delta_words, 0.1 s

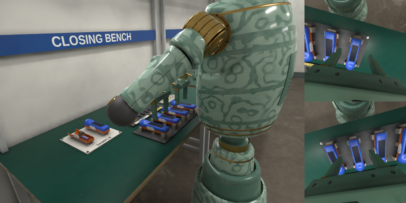R 136 337 915, -1 100 0, -58 0 -82, 80. L 20 336 747, 1 100 1, -57 1 -82, 80. Base. Camera 452, -2 35 94, 100 5 0

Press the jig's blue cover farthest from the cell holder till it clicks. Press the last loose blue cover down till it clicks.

done
